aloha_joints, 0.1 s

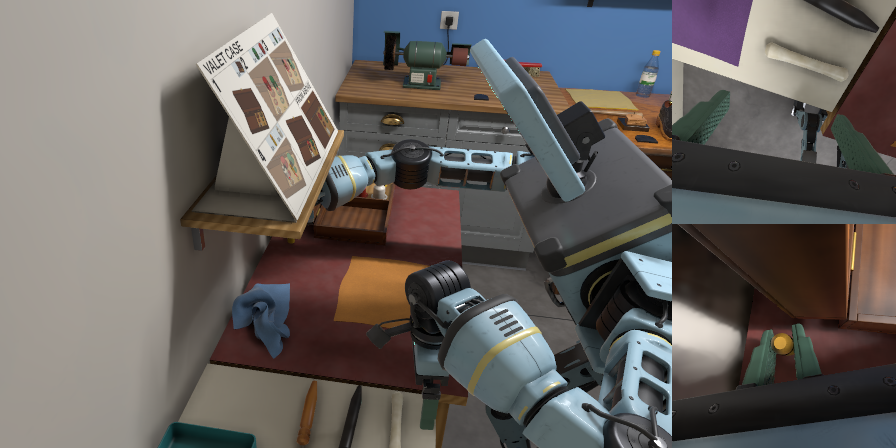R joints 126 12 -106 42 -113 94 -71, 717 -302 43, 12 -61 -79, -98 -20 0, 19. L joints 136 69 -86 123 103 -101 56, 417 322 130, -1 1 -100, 0 -100 -1, 110. Torso joints 308. Base. Camera 536 939 818, 4 -85 -52, -100 -6 2
[2.379, 1.202, -1.509, 2.149, 1.791, -1.762, 0.970, 1.00, 2.195, 0.217, -1.852, 0.740, -1.972, 1.637, -1.241, 0.17, 0.308, 0.000, 0.000, 0.000]

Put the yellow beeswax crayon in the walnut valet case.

[2.380, 1.202, -1.509, 2.150, 1.791, -1.762, 0.970, 1.00, 2.198, 0.222, -1.852, 0.759, -1.972, 1.645, -1.230, 0.00, 0.308, 0.000, 0.000, 0.000]
